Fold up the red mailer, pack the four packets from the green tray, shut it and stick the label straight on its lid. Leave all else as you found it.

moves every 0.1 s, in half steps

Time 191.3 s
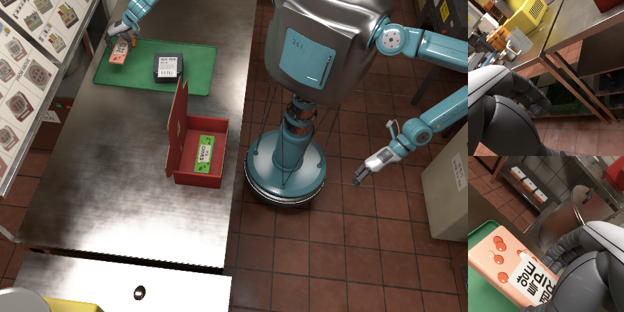C557 R397784567500600500400500509055t515511624i521582625m504581625e473710607 L621779415488599493583514554060t515491625i521416625m504415625e699694459

R594478441
R606494437
R612502436
R615502436
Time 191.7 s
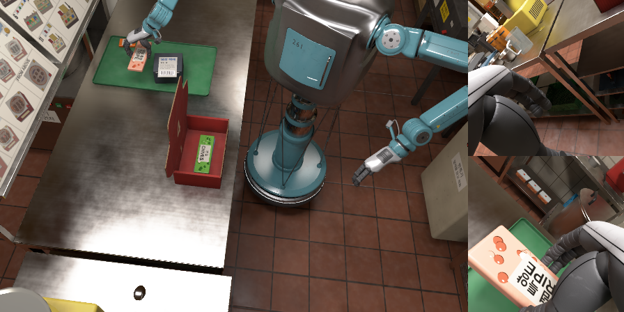C557 R419783554499600500400499509055t515511624i521582625m504581625e476708613 L621779415488599493583514554060t515491625i521416625m504415625e699694459

R614502433t500514499i500492500
R614502433
R613502434
R613502434e473514452
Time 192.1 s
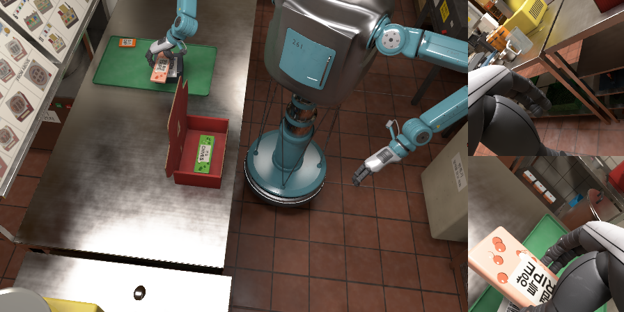C557 R443783540499600500400499509055t515511625i521582626m504582625e474710608 L621779415488599493583514554060t515491625i521416625m504415625e699694459

R613502434e470514436
R613498434e468518423
R612500436e470524405
R612502436501502498500
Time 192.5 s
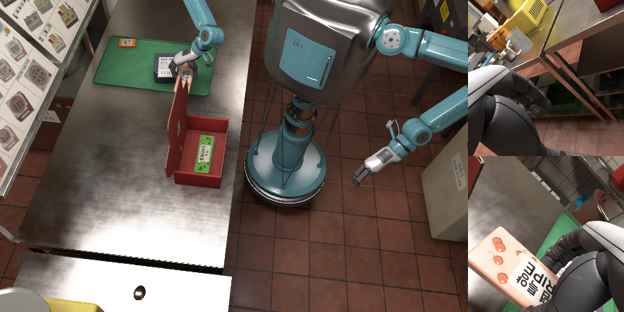C557 R467783527499600500400499509055t515511625i521582626m504582625e467714593 L621779415488599493583514554060t515491625i521416625m504415625e699694459

R612500436
R610500435
R599500430e505532366
R582500420e514508362
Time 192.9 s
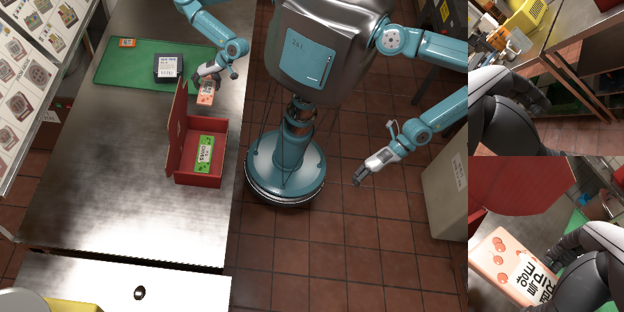C557 R489783512500600500400500510055t515511625i521582626m504582625e466721565 L621779415488599493583514554060t515491625i521416625m504415625e699694459

R543502402e520478373
R508500384e524474395
R487500375e529486414
R482500372498500499500e534494420
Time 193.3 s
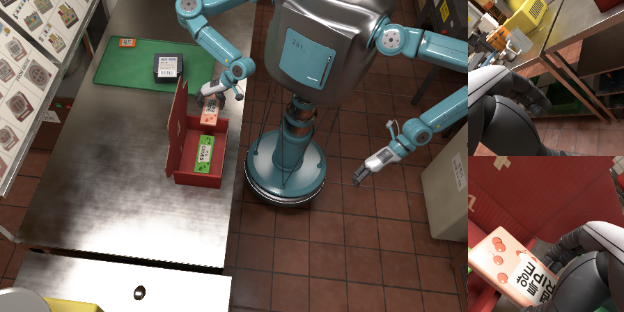C557 R491783488500600501401500510055t515511625i521582626m504582625e471718542 L621779415488599493583514554060t515491625i521416625m504415625e699694459

R482502372e541498421
R482502372e547500423
R482510379e553508427
R482526394e557514432
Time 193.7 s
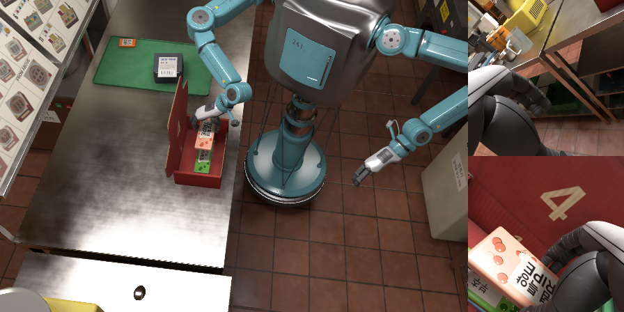C557 R487785462500600501401500511055t515511625i521582626m504582625e481718525 L621779415488599493583514554060t515491625i521416625m504415625e699694459

R487562423e556538450
R490592453
R494584480
R496554495
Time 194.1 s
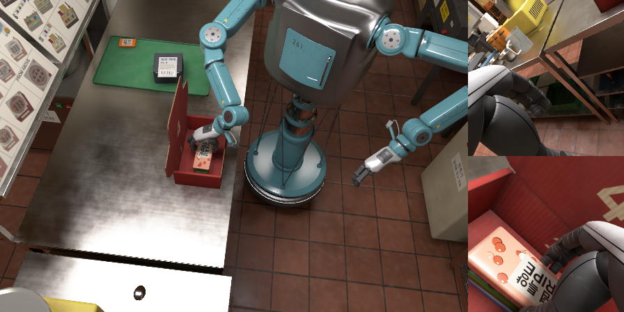C557 R486801453500600501401500511055t515511625i521582626m504582625e492727516 L621779415488599493583514554060t515491625i521416625m504415625e699694459

R496526502
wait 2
R500500500
hold
Rt500507500i500496500m500497500
Rt501500500i500499500m500499500
Rt500499500i500501500m500501500
Rt500499500i500502500m500502500
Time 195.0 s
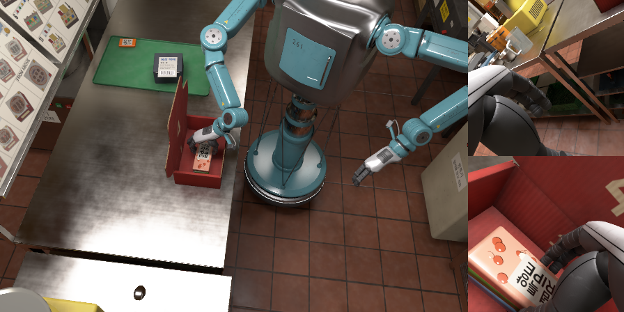C557 R486803453500600500401500510058t515509625i521583626m504583625e493729517 L621779415488599493583514554060t515491625i521416625m504415625e699694459

Rt500498500i500503500m500503500
Rt500497500i500503500m500503500
Rt500492500i500508500m500508500
Rt500488500i500512500m500513500
Rt500484499i500513500m500517500
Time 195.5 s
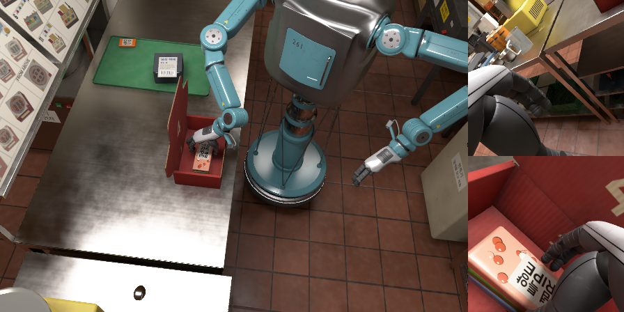C557 R486803453500600500401500510073t515502625i521591626m504591626e493729517 L621779415488599493583514554060t515491625i521416625m504415625e699694459

hold
Ri500506500
Ri500504500
hold
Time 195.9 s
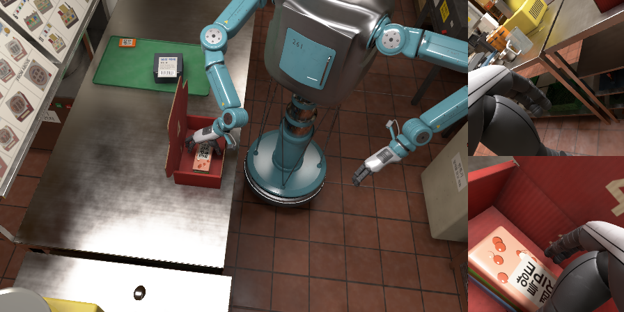C557 R486803453500600500401500510096t515490624i521602625m504603625e493729517 L621779415488599493583514554060t515491625i521416625m504415625e699694459

hold
R500472500
R500418500
R502398520
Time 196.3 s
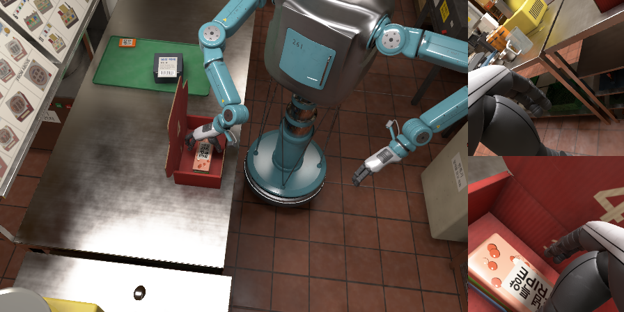C557 R486795453500600500401500510096t515490624i521601626m504603625e490726517 L621779415488599493583514554060t515491625i521416625m504415625e699694459

R508418555e446454539
R511454590501498498500e438470560
R516482617501496498500e437486576
R519496631503496499500
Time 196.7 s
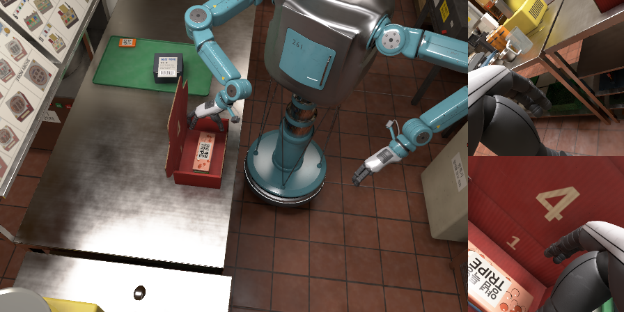C557 R488783469500600499400500508096t515490624i521601626m504603625e478719529 L621779415488599493583514554060t515491625i521416625m504415625e699694459

R520500636502496501500e451484580
R520502636e459482579
R517502637503496499500e465490584
R504502631e468498596
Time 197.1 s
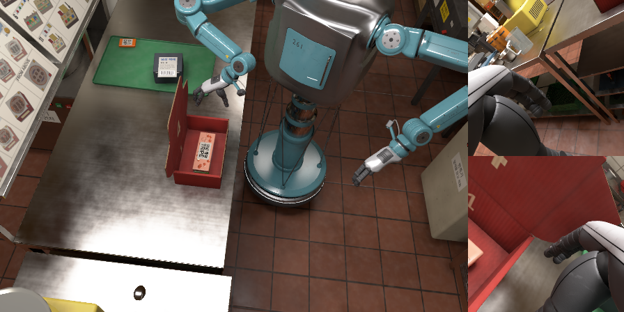C557 R492783498499600499400499505096t515490624i521601626m504603625e469716547 L621779415488599493583514554060t515491625i521416625m504415625e699694459

R481502623503498499500e470492611
R452502612501498498500e477484637
R424502601501498498500e490476657
R408504596503498499500e508478669
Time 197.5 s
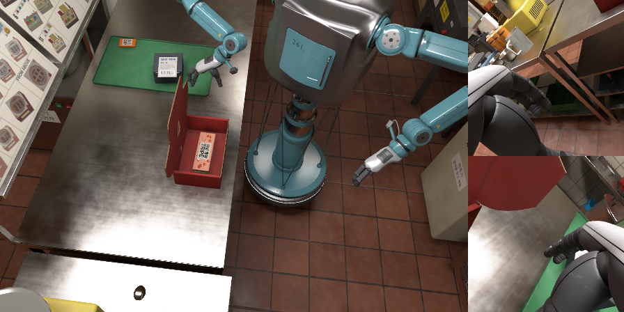C557 R482783521500600499400500503096t515490624i521601626m504603625e464713575 L621779415488599493583514554060t515491625i521416625m504415625e699694459

R403502592
R402502594502498501500
R400502593500498500500
R400502593500498500500
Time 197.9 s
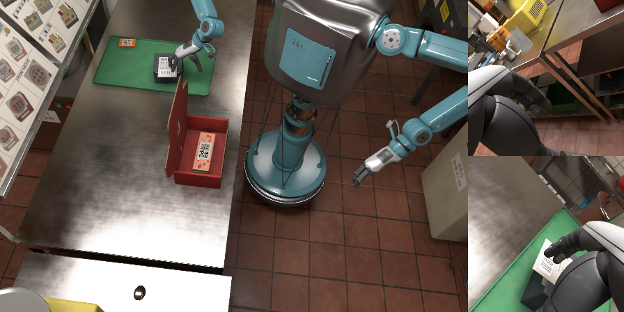C557 R462784541500600500400500502096t515490624i521601626m504603625e474710608 L621779415488599493583514554060t515491625i521416625m504415625e699694459

R400502593500498500500
R400500593499496502500
R403500592e556496562
R403500592501498503500e544498542
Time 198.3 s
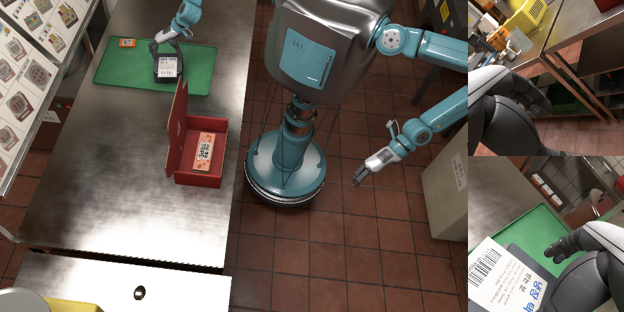C557 R441784560500600500400500499096t515490624i521601626m504603625e487707625 L621779415488599493583514554060t515491625i521416625m504415625e699694459

R401502591502498501500e529498528
R401502591500498500500
R401502591499498502500
R401502591
